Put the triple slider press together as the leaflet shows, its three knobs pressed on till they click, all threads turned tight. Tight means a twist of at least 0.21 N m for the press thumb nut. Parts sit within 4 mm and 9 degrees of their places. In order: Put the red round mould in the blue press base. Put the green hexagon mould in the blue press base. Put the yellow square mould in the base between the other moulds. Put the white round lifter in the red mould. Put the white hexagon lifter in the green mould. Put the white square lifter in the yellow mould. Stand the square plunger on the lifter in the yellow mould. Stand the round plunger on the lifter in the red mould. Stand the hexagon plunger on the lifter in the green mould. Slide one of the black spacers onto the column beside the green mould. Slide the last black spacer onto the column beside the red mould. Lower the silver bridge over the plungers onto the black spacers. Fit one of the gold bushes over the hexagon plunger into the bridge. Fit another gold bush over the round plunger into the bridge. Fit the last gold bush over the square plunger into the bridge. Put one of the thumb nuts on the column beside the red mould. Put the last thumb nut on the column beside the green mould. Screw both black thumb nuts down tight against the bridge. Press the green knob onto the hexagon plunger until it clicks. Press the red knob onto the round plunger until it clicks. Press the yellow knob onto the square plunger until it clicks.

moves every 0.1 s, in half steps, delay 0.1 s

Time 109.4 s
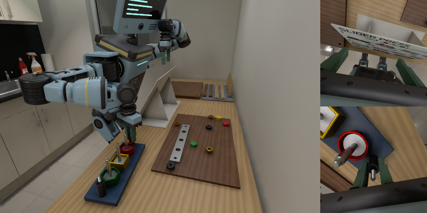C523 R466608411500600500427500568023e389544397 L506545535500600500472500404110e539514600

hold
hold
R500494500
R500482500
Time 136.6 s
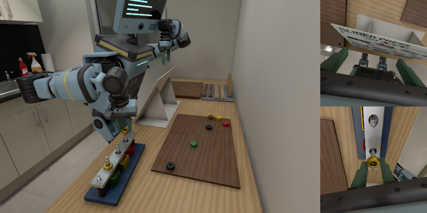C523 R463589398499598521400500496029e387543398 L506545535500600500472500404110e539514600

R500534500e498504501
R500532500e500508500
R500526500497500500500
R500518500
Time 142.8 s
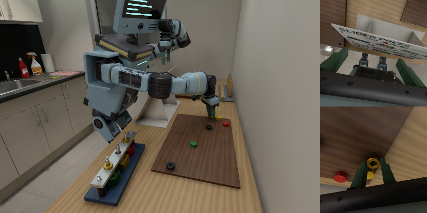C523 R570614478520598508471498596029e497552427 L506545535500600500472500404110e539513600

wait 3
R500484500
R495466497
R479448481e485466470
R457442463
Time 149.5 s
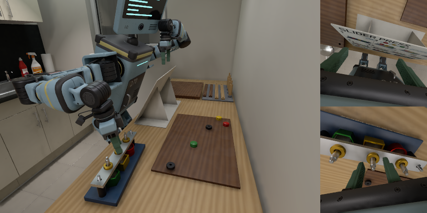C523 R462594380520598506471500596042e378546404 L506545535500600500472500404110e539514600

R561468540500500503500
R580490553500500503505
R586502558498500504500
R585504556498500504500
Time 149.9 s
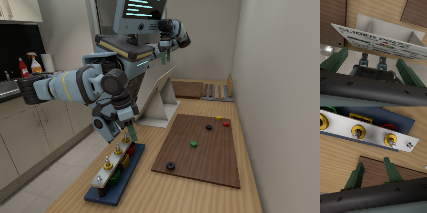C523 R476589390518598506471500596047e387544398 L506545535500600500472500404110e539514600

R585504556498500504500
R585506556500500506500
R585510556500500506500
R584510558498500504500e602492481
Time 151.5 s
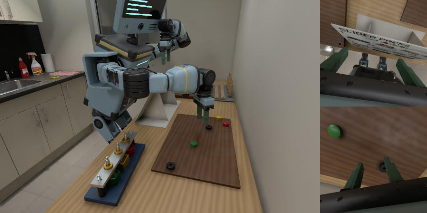C523 R550601440502600501472499596047e477543404 L506545535500600500472500404110e539513600

R553528534498500501500
R533520520
R514512507
R503504503
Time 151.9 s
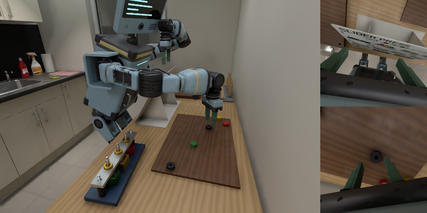C523 R560607447500600501472499596047e488546415 L506545535500600500472500404110e539513600

R500500500
R500500500500500500500
hold
R497504505501500502500
R494508508
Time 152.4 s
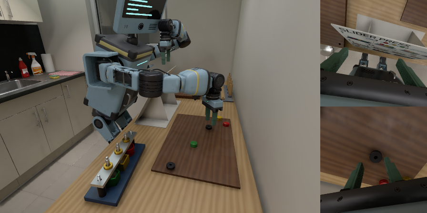C523 R560607447501600501472499596047e489546415 L506545535500600500472500404110e539513600

R495514507
R498518501
R500522500
R500524500
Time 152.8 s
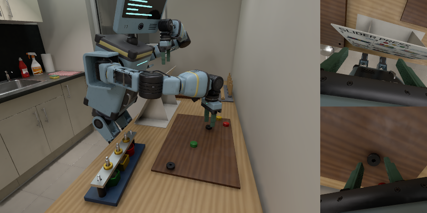C523 R559610449500600501472499596047e489548415 L506545535500600500472500404110e539513600

R498524501
R500520500
R500514500
R500512500
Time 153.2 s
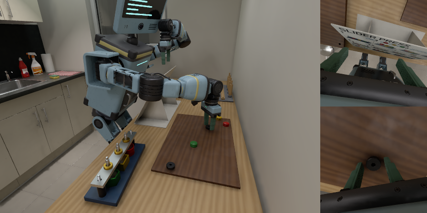C523 R559615449500600501472499596047e489550416 L506545535500600500472500404110e539513600

hold
hold
R500500500500500500478
hold
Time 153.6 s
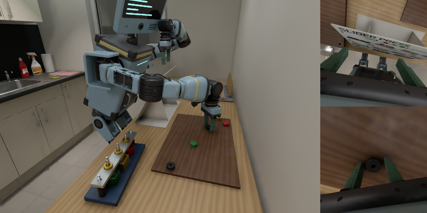C523 R559616449500600501472499596046e489551416 L506545535500600500472500404110e539513600

R500502500
hold
hold
R500502500500500500494
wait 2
R500486500
R496468498
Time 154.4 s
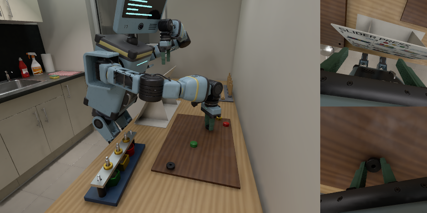C523 R559616449500600501472499596031e489551416 L506545535500600500472500404110e539513600

R475448490500504500500
R449440480501508502500e461464457
R427444473503510500500
R415456468501512502500
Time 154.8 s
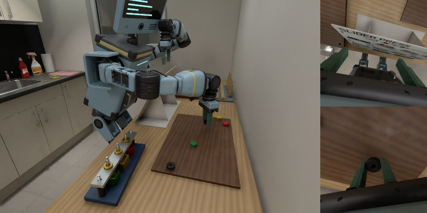C523 R554606446500600501475499597031e484546411 L506545535500600500472500404110e539514600

R408466466501514502500
R406472467501516502500
R405476466501518502500
R403480464501518502500
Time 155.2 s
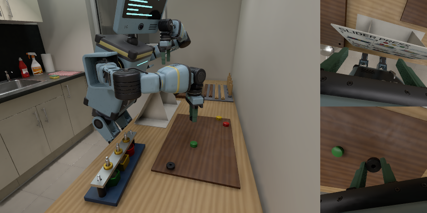C523 R534598439501600502485498599031e467542398 L506545535500600500472500404110e539514600

R403484464501518502500
R403484464500518503500
R402486463500516503500
R403490464500516500500
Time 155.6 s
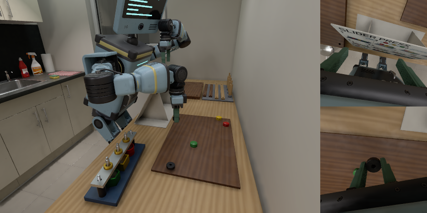C523 R513594431500600502499498600031e446542390 L506545534500600500472500404110e539514600

R403492464500518500500
R403492464501518502500
R403494464501516502500
R403496464501516502500
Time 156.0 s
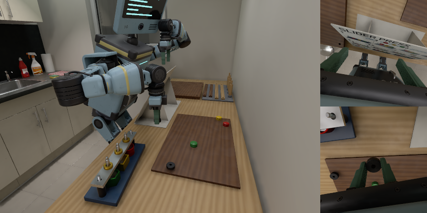C523 R492592422501600502512498599031e421543388 L506545535500600500472500404110e539514600

R406498464500514503500
R413502466498510501500e395514532
R434506475500506500500
R459506485500504500500
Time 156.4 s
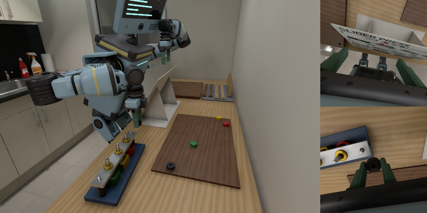C523 R471592414500600501522499598031e396544394 L506545535500600500472500404110e539514600

R481504493
hold
hold
hold
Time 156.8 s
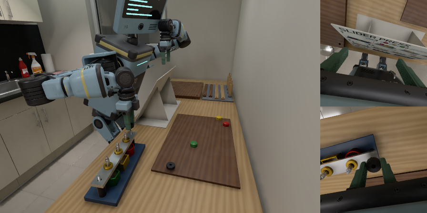C523 R465592412500600501524499597031e389545397 L506545535500600500472500404110e539514600

R502500493
R504502489498500501500
R502506493
R500512497
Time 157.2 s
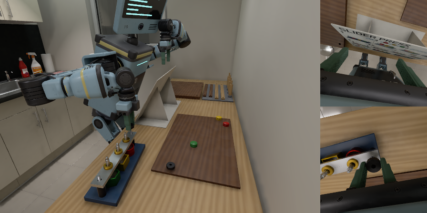C523 R466593411500600501524499597031e390545397 L506545535500600500472500404110e539514600

R500516500
R500516500
R500516500
R500514500
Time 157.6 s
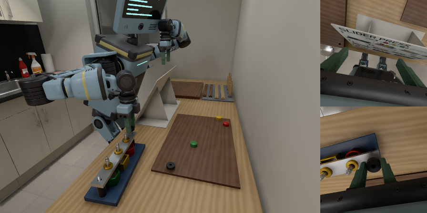C523 R466596411500600501524500597031e390545397 L506545535500600500472500404110e539514600

hold
R500502500
hold
hold
R500502500500500500513
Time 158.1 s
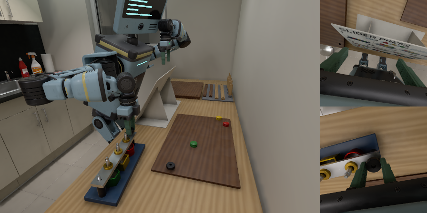C523 R466597411500600501524500597031e389545397 L506545535500600500472500404110e539514600

hold
hold
hold
R500492500
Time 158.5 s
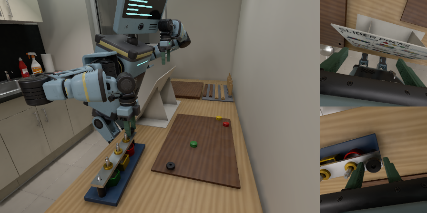C523 R466598411500600501524500597044e389545397 L506545535500600500472500404110e539514600

R500478500
R511462501500494500500
R531446502500482500500
R544444502500472500503
